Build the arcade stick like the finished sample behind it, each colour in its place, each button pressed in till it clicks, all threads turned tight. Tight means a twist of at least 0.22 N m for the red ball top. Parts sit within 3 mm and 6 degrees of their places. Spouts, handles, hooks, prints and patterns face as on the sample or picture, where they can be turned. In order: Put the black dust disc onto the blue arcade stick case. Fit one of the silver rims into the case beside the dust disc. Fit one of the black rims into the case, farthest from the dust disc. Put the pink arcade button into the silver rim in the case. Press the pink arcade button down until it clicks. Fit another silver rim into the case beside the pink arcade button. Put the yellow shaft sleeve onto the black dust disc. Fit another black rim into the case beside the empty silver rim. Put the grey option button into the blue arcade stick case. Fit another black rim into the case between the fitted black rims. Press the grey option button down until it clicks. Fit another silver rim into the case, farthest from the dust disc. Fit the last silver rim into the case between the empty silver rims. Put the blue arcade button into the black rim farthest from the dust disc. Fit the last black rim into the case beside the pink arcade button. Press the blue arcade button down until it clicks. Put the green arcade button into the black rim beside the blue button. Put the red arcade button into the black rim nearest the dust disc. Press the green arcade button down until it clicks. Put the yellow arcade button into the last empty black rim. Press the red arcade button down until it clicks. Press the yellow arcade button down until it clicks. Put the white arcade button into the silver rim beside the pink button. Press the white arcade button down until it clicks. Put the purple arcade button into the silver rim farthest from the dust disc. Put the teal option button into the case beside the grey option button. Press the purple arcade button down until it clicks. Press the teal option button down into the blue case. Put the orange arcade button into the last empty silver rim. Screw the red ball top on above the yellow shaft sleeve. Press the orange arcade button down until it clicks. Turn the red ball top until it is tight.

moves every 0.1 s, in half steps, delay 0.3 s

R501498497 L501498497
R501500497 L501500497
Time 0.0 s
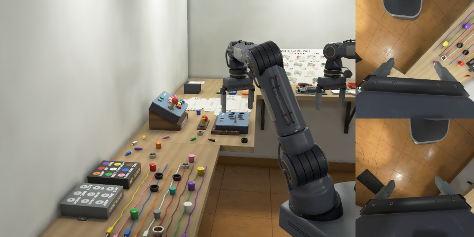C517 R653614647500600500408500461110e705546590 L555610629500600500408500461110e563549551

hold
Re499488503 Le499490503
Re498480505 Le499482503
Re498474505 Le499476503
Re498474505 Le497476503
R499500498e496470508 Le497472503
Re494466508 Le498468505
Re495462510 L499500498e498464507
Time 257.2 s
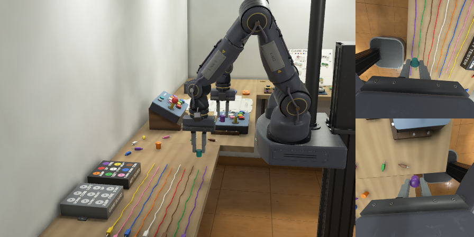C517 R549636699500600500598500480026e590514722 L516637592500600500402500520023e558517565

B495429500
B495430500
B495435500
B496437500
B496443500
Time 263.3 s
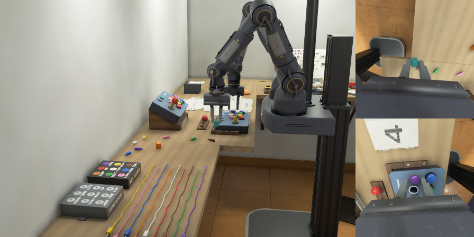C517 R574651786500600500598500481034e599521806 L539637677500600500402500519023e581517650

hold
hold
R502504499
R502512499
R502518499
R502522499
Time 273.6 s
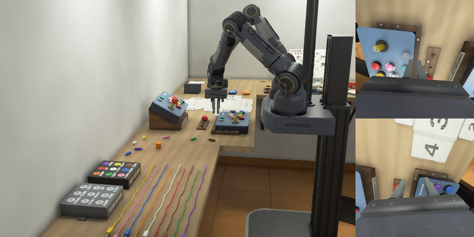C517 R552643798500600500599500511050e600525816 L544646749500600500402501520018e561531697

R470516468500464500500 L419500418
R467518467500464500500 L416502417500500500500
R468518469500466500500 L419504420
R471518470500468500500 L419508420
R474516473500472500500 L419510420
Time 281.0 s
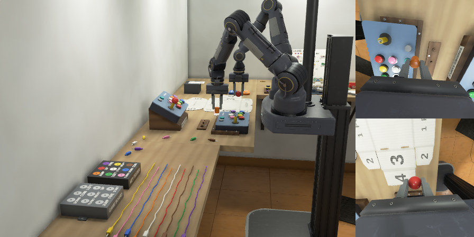C517 R586640824500600500598500481033e629515817 L550642757500600500402500520027e564530700

L559502556
L544502542
L527502522
L514500510
hold
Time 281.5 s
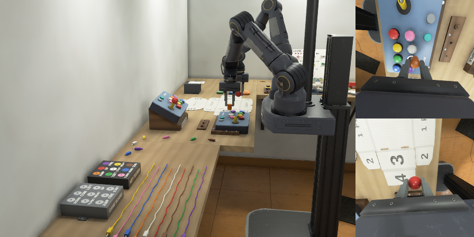C517 R586640824500600500598500481033e628515817 L568643775500600500402500520027e572531716

hold
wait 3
R501498496 L501500496
hold
L501498496
hold
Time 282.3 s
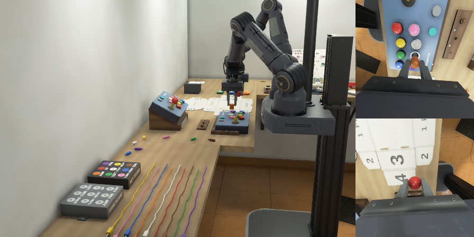C517 R586640824500600500598500481033e628515817 L571643777500600500402500520027e573532719

hold
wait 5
L501506497
L499512498501500502500
L499518498
L502520499
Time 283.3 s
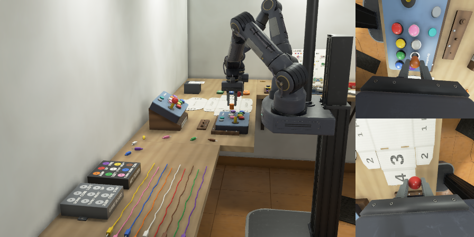C517 R586640824500600500598500481033e628515817 L570643777500600500402500520027e573532718

L504520499
L502516499
L501512497
L501510497
L501512497
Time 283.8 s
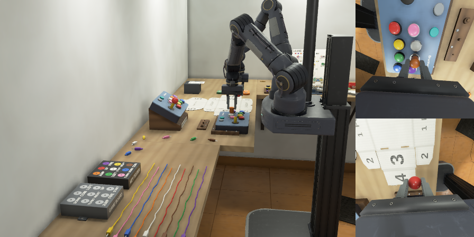C517 R586640824500600500598500481033e628515817 L570648777500600500402500520027e573534721

L501514497
L501516497
L501516497
L501516497
L501514497
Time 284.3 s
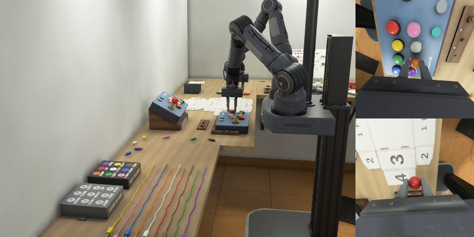C517 R586640824500600500598500481033e628515817 L570652777500600500402500520027e572536722

L501508497
hold
hold
L501502497500500500510
L501502497500500500508
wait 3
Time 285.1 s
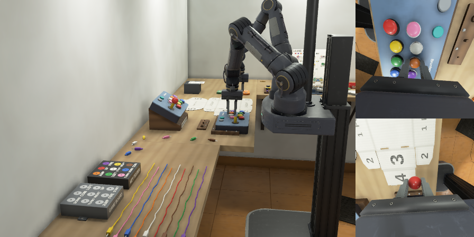C517 R586640824500600500598500481033e628515817 L570655777500600500402500520027e572538724

hold
L503498497
L503490497
L503482497
L501478497
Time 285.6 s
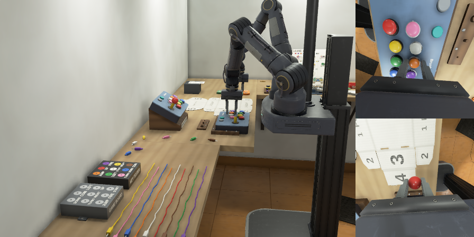C517 R586640824500600500598500481033e628515817 L570655777500600500402500520034e572538724

L501484497
hold
L501496497
L501498497500500500466
hold
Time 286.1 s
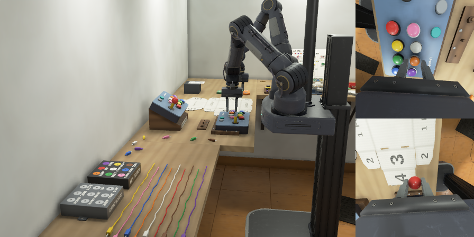C517 R586640824500600500598500481033e628515817 L570651777500600500402500520035e572536722

hold
hold
hold
hold
L501500497
L501508497
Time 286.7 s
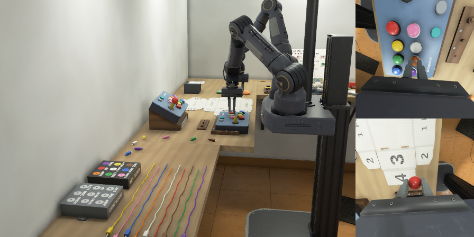C517 R586640824500600500598500481033e628515817 L570651777500600500402500520005e572536722

L501518497
L502524499
L501532497
L501534497
hold
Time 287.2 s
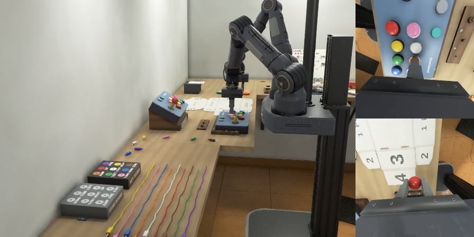C517 R586640824500600500598500481033e628515817 L570652777500600500402500520000e572536723

hold
R500496494500496500500 L501518497
R497494486498488501500 L501502496
R495492472500480500500 L499478485
R495490461500472500500 L497454472501500502540
R496488451501466502500 L491450444503500501540
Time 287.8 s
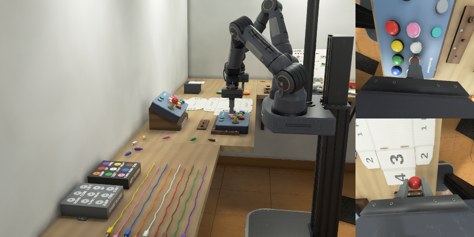C517 R586640823500600500598500482033e628515818 L570652777500600500402500520000e572537723

R495490449501462502500 L487466418500500500540
R493492448500462500500 L480478399500498500540
R491492448500462500500 L479480391500498500530
R493492448500462500500 L479480384
R493492449498462501500 L481484388
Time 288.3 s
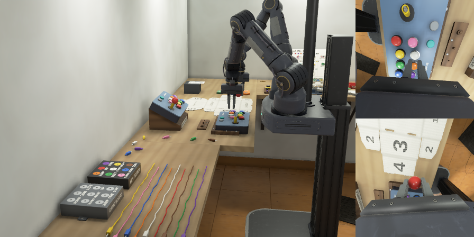C517 R585638814499600500600501507033e629514815 L568644767500600500402500520021e572529713

R491494450498462501500 L478486387
R493496449500462500500 L478490387
R493494448500462500500 L477490385
R493494448500462500500 L479492384
R491496450500462500500 L478494387
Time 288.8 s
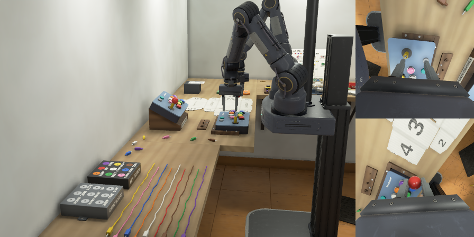C517 R582636801500600500591501541033e626514814 L562640738500600500402500520051e572520690

R493498449500462500500 L480498386
R494498451500462500500 L478500387
R493498449500462500500 L477502385
R491498450498462501500 L479504389
R491498450498462501500 L479504389
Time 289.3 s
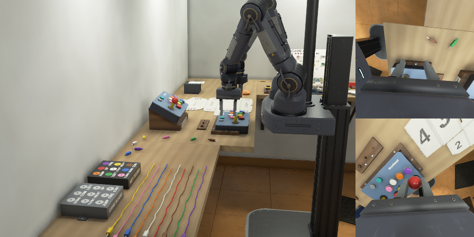C517 R580635788500600500572500569033e621515814 L556638709500600501402500520051e577516668

R492500452500460500500 L479506391
R493500449500460500500 L481508396
R493500449500462500500 L485508419
R493500449500462500500 L489504438
R492502452498462501500 L494502464
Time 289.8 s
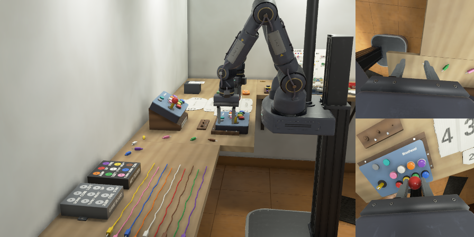C517 R577635775500600500544500590033e612517812 L550640680500600501402500520051e584516652

R492504452498462501500 L499502484
R494504451500462500500 L501500496
R493504449500462500500
R492504452498462501500
R493504454498462501500
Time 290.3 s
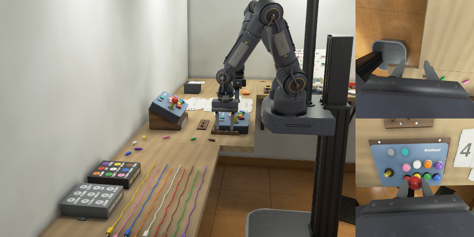C517 R575636762500600499510501599033e602520809 L547641665500600500402500520051e586517647

R492504452501462502500
R494506451501462502500
R494508451500462500500
R494506458500466500500
R495504466500474500500
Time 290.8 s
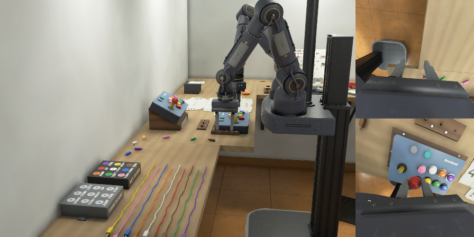C517 R572637750500600500476500597033e591525804 L547641665500600500402500520051e586517647

R497504473498480501500
R499502485498488501500
R500500494
R502498499500498500500
hold
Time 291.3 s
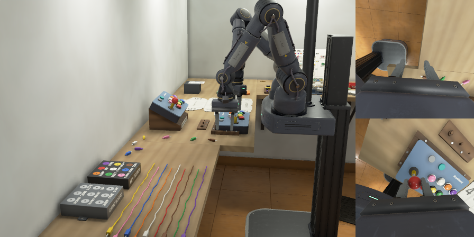C517 R570639739500600500450500587033e583530798 L547641665500600500402500520051e586517647

hold
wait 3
R501500504 L503498503
hold
hold
hold
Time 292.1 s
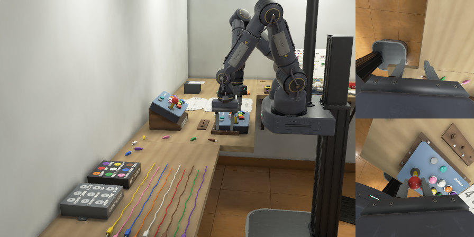C517 R570639738500600500448501585033e582530797 L547641665500600500402500520051e586517647

L503500501
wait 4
R503504501
R502508499
R500512500
R500512500501500502500
R503514501
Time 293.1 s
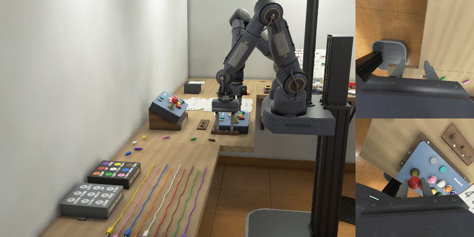C517 R570639739500600500448501585033e582530797 L547641666500600500402500520051e586517647

R503514501
R503512501
R502510499
R503512501
R503512501
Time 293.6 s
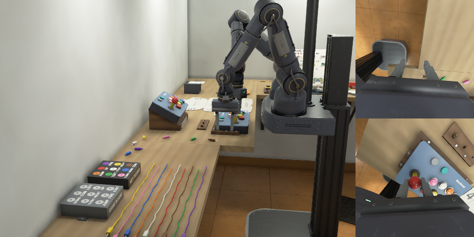C517 R570643739500600500448500585033e580532796 L547641666500600500402500520051e586517647

hold
hold
R503504501500522500500e496504499
R503504501500550500500
R503504501500580500500
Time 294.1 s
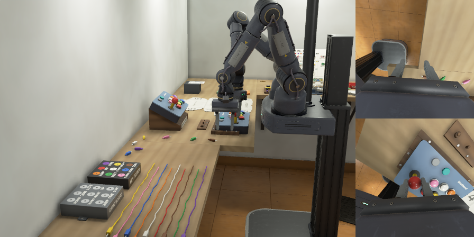C517 R570645739500600500448500585033e579533795 L548641666500600500402500520051e586517647

R503504501500600500500
R503504501500610500500
R503504501500614500500
R503504501500614500500
R503504501500614500500
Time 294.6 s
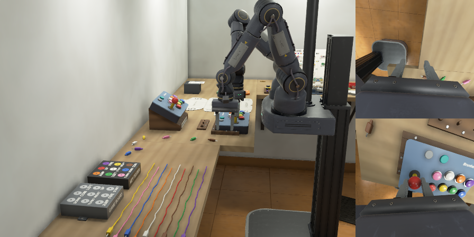C517 R570645739500600500495500600033e580530792 L548641666500600500402500520051e586517647

R503504501500612500500
R503504501500616500500
R503504501500614500500
R503504501500614500500
R503504501500614500500
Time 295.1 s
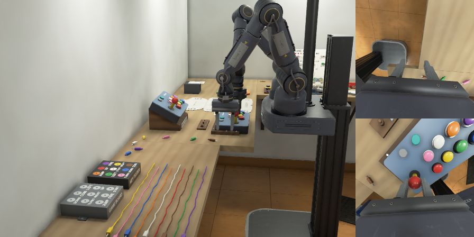C517 R570645738500600500581500558033e584525784 L547641666500600500402500520051e586517647

R503504501500614500500
R503504503500614500500
R503504503500614500500
R505504502500612500500
R504502501500614500500
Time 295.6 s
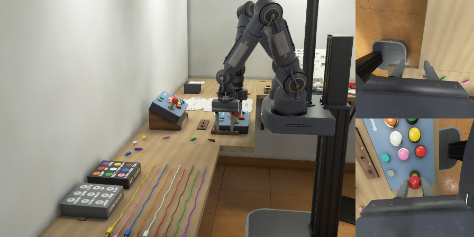C517 R570645738500600500593500463033e589520774 L547641666500600500402500520051e586517647

R504502501500614500500
R504502501500614500500
R504502501500614500500
R504502501500614500500
R504502501500612500500
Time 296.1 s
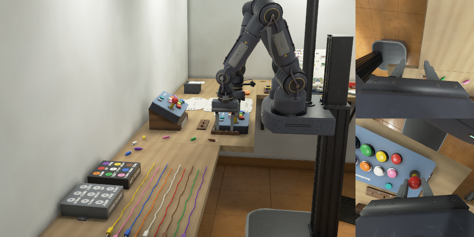C517 R570645738500600500519500402033e595517764 L547641666500600500402500520051e586517647

R504502501500612500500
R504502501500614500500
R504502501500614500500
R504502501500614500500
R504502501500614500500 L501498502
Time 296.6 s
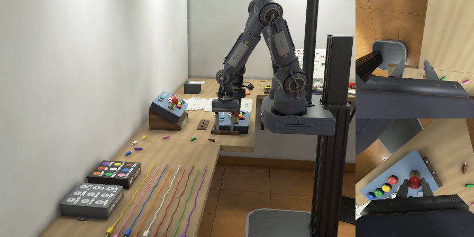C517 R570645739500600500428500431033e600516754 L547641666500600500402500520051e586516647

R504502501500614500500
R504502501500614500500
R503502501500614500500
R503502501500610500500
R503502501500594500500
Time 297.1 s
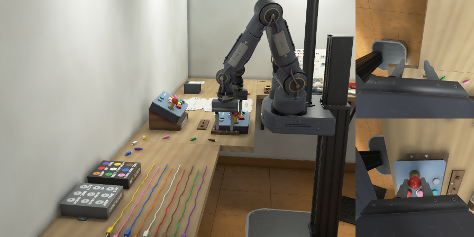C517 R570645739500600500403500524033e606517743 L547641666500600500402500520051e586517647

R503502501500568500500
R503502501500540500500
hold
hold
R503502501500502500510
